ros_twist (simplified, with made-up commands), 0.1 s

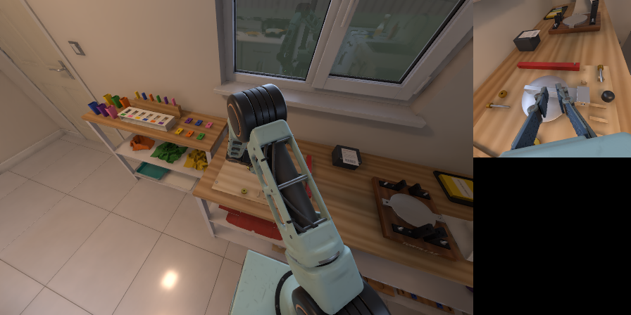R 504 112 94, 35 -73 -59, -90 -44 0, 21. Base. Camera -6 161 730, 62 22 -75, 33 -94 0

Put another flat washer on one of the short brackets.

twist: {linear: {x: 0.031, y: 0.239, z: -0.011}, angular: {x: 0.03, y: 0.01, z: 0.61}}
gripper: {position: 0.021}
cmd_vel: {linear: {x: 0.000, y: 0.000}, angular: {z: 0.00}}
